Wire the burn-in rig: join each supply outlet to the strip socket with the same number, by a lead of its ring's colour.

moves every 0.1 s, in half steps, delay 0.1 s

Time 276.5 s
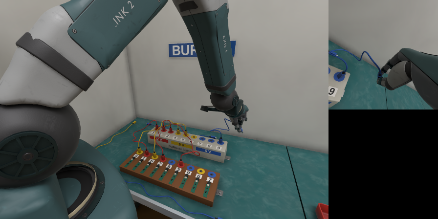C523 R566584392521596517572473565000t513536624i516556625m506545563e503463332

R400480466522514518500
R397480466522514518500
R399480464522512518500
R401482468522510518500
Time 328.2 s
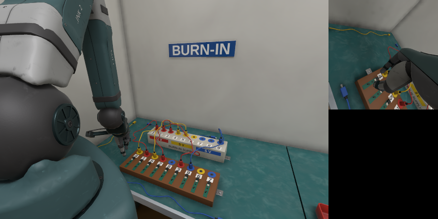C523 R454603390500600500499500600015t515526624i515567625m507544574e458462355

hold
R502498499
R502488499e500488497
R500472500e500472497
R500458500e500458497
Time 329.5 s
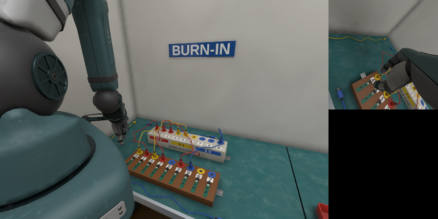C523 R454589390500600500500500600015t515526624i515567625m507544574e458449355

hold
R500502500496500501500
R500504500491502502500
R499510498492510506500
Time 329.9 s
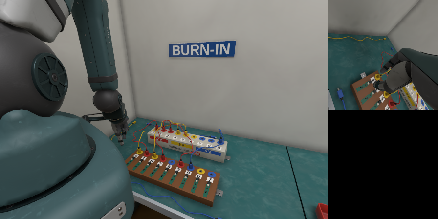C523 R454590390500600498500502600015t515526624i515567625m507544574e458449354

R498518494494518512500
R497528490498524517500
R496534488500528520500
R495536486500532520500
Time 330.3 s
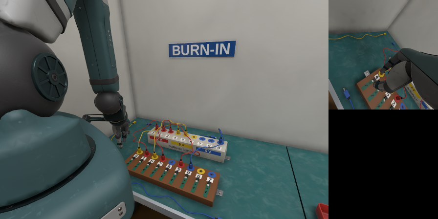C523 R453594388490599496513506599015t515526624i515567625m507544574e458453359

R495536486502532522500
R495536486503532520500
R496536485503530520500
R495536484502530522500
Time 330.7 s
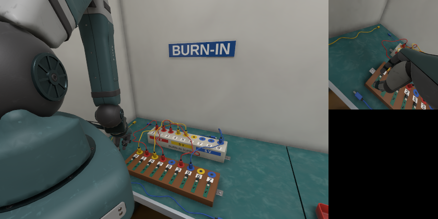C523 R451602386474596501535508593015t515526624i515567625m507544574e458463365

R494534479500530523500
R494532476499530521500
R494528476500526520500
R497520482513516513500
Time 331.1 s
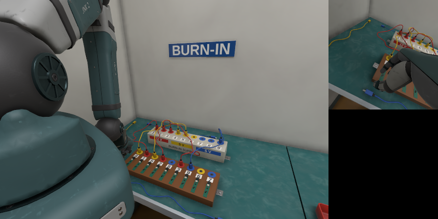C523 R449609382460591508553515584015t515526624i515567625m507544574e458472370

R499510488529506505500
R500504490537502502500
R501502489538502503500
R499508486535504506500
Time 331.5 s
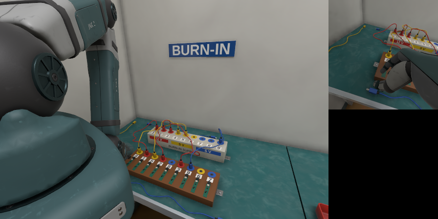C523 R449610380457586528556501583015t515526624i515567625m507544574e458488376

R498514481531508511500
R495522474523512520500
R493528468516516528500
R493532468515516532500
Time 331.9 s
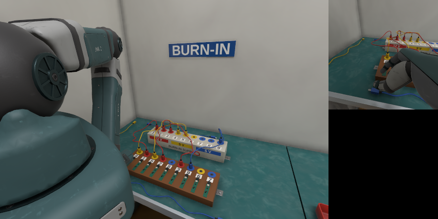C523 R448613376451573547563492578015t515526624i515567625m507544574e457509378

R494532469513514530500
R496524475511510524500
R497516482508508517500
R498508491505504509500
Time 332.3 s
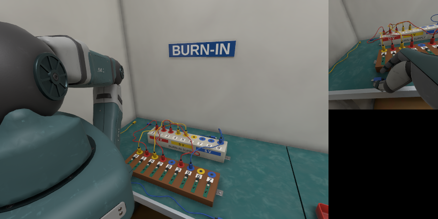C523 R446618371443558558571499571015t515526624i515567625m507544574e455525376

hold
hold
R500506513
R500512526
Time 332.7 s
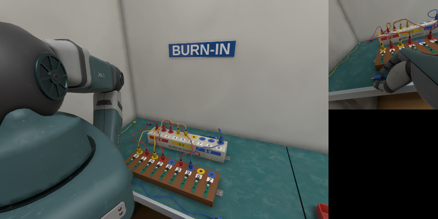C523 R446619370442556559571500570015t515526624i515567625m507544574e455526376

R498518527
R500520520
R500520510
R501518502
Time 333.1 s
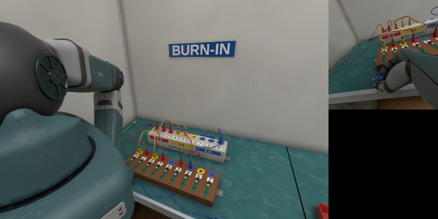C523 R446623375442556560571499570015t515526624i515567625m507544574e455526376

R502512499
hold
hold
Rt499505500i500495500
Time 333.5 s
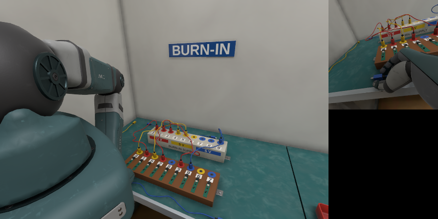C523 R446625375442555560571499570015t516526624i516567626m507544574e455527376

hold
Rt499506500i500494500
R498504501t499505500i500492500
Rt498505499i500492499
